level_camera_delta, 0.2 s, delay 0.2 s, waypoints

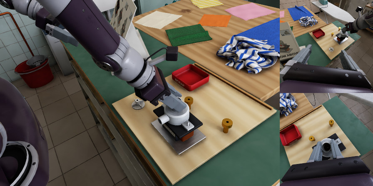R 48 381 394, 61 79 9, 14 0 -99, 31. L -214 246 604, 82 56 -14, -23 8 -97, 94. Base. Camera 1393, -9 65 76, 99 14 0

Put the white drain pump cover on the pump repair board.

R500489500500500500470 L500500500 B500500500
